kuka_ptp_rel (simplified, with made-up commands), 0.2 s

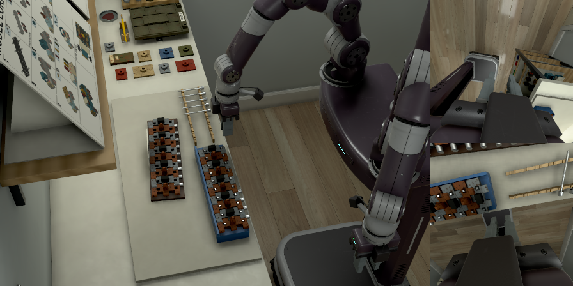R joints -8 18 30 100 1 31 7, 424 -134 94, 1 1 -100, -1 -100 -1, 18. L joints 55 2 27 120 0 31 34, 221 419 144, 0 -1 -100, 100 -1 0, 30. Torso joints 728. Base. Camera 721 1076 1331, -15 -68 -72, -98 21 0

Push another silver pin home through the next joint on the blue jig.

R: PTP_REL {A1 9.36, A2 0.40, A3 -0.14, A4 -0.52, A5 0.24, A6 0.28, A7 -9.57}
